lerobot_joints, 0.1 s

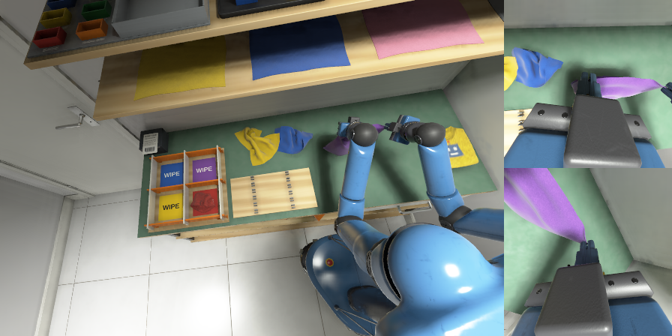R joints -23 13 120 -14 -96 -49, 563 -66 197, 63 0 -78, 71 -41 57, 2. L joints -14 14 119 -3 -94 -1, 591 103 203, 62 -10 -78, -21 -98 -4, 3. Torso joints 647. Base. Camera 112 444 1044, 39 6 -92, -11 -99 -11
{"right_j1.pos": -23.5, "right_j2.pos": 12.5, "right_j3.pos": 119.8, "right_j4.pos": -14.4, "right_j5.pos": -95.6, "right_j6.pos": -48.6, "right_grip.pos": 2, "left_j1.pos": -13.6, "left_j2.pos": 14.3, "left_j3.pos": 118.5, "left_j4.pos": -2.7, "left_j5.pos": -94.0, "left_j6.pos": -0.8, "left_grip.pos": 3, "t1.pos": 646.5, "forward.pos": 0.0, "left.pos": 0.0, "turn_left.pos": 0.0}

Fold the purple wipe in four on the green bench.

{"right_j1.pos": -24.3, "right_j2.pos": 9.2, "right_j3.pos": 119.8, "right_j4.pos": -14.4, "right_j5.pos": -94.2, "right_j6.pos": -47.1, "right_grip.pos": 2, "left_j1.pos": -15.4, "left_j2.pos": 10.0, "left_j3.pos": 119.5, "left_j4.pos": -5.6, "left_j5.pos": -92.8, "left_j6.pos": 1.1, "left_grip.pos": 1, "t1.pos": 646.5, "forward.pos": 0.0, "left.pos": 0.1, "turn_left.pos": 0.0}
